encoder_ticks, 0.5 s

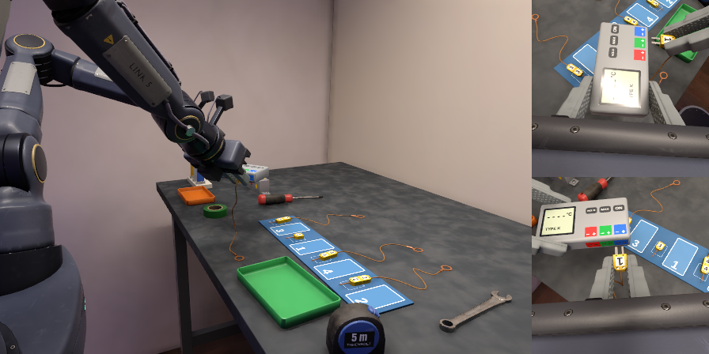R joints -62 45 -23 104 37 -3 146, 476 180 977, 59 49 -64, 65 -76 0, 15. L joints 85 37 78 108 -14 38 115, 477 285 976, 49 -58 -65, -76 -64 0, 64. Torso joints 480. Camera 267 -542 1182, 33 91 -26, 94 -35 0
1340,2555,1787,3230,2472,2018,3705,15,3017,2466,2939,3277,1890,2483,3362,64,480

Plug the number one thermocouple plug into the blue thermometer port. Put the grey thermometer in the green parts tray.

1367,2560,1812,3223,2465,2004,3701,0,3018,2467,2941,3277,1891,2483,3361,54,480
